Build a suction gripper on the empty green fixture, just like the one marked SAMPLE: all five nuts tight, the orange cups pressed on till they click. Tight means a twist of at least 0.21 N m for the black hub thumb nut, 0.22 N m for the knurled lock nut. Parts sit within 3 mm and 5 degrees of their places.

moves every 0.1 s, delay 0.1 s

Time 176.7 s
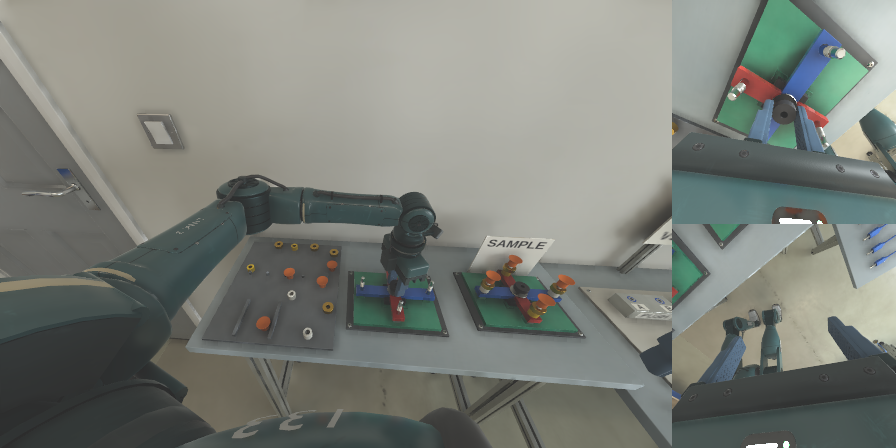C537 R596564270500600499591500459110e633530209 L536612337500600499506499400029e461552334

L501500500500560500500e500493501
L500500500500560500500
L500500500500559499500
L500500500500559499500
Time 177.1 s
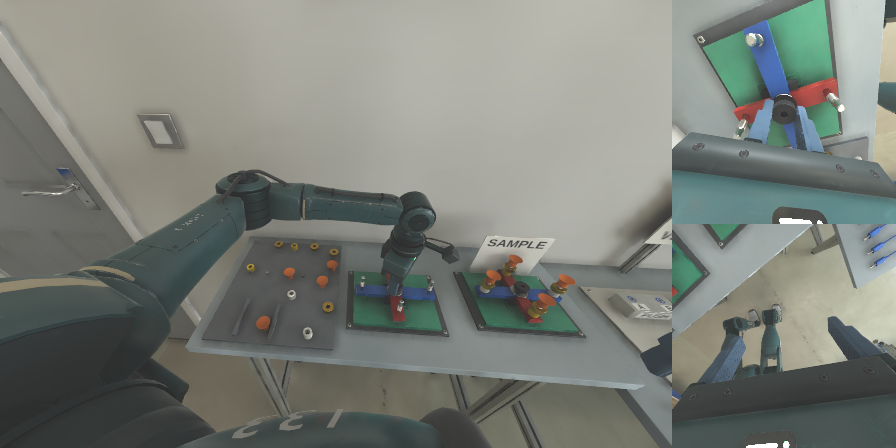C537 R596563270499600499591500459110e633530209 L535611337500600499434499425029e461550335

L500500500500559500500
L500500500500560500500e501496500
L500500500500560500500
L500500500500560500500
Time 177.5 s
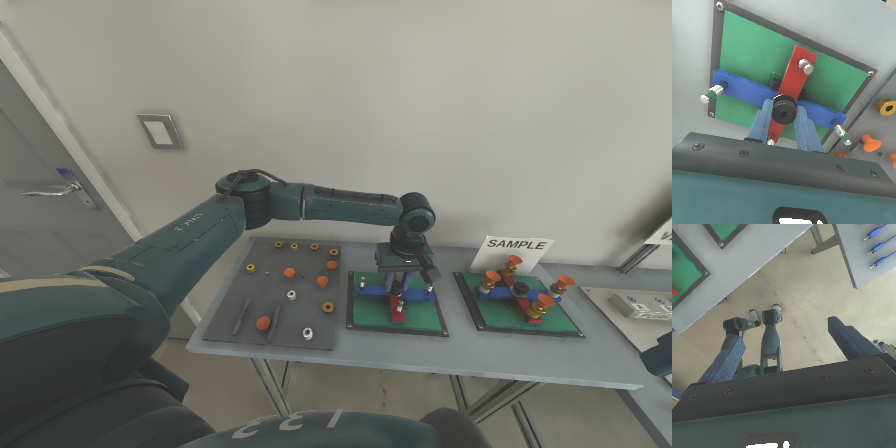C537 R596564270500600499591500459110e633530209 L536612337500600499401500517029e461549335

L500500500500558500500e500497500
L500500500500559500500
L500500500500560500500
L500500500500555500500
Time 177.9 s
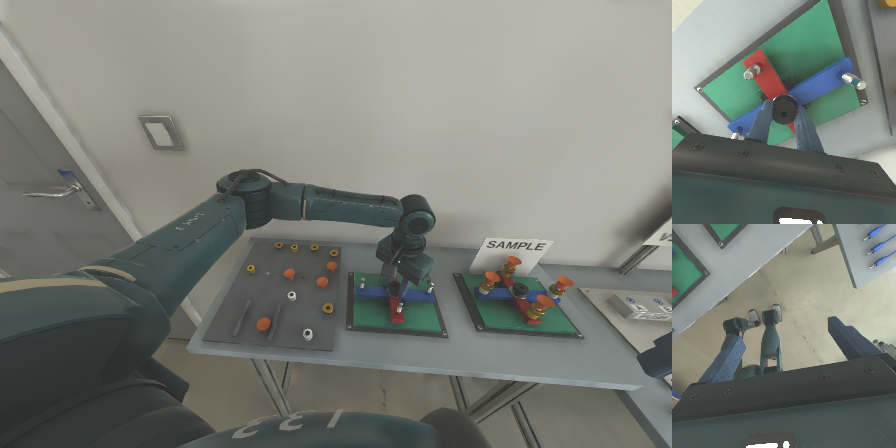C537 R596564270500600499591500459110e633530209 L536613337499600499451501587029e461549335

L500500500500534500500
L500500500500512500500
hold
hold
